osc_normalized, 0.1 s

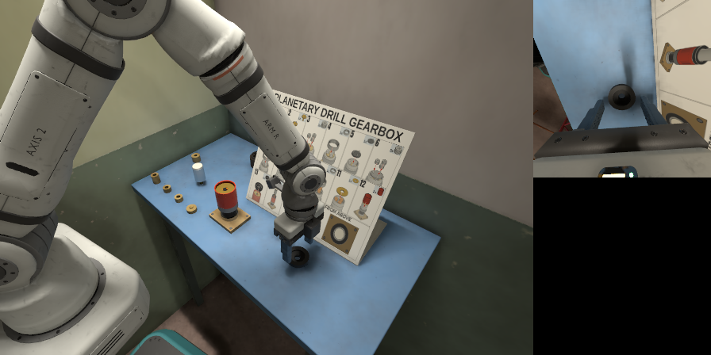R 416 -319 45, 0 -1 -100, 96 -27 0, 65. Base. Camera 35 -482 593, 66 42 -63, 51 -86 -3

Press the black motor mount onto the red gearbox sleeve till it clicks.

[0.000, 0.000, -0.023, 0.000, 0.000, 0.000, -0.19, 0.000, 0.000, 0.000]
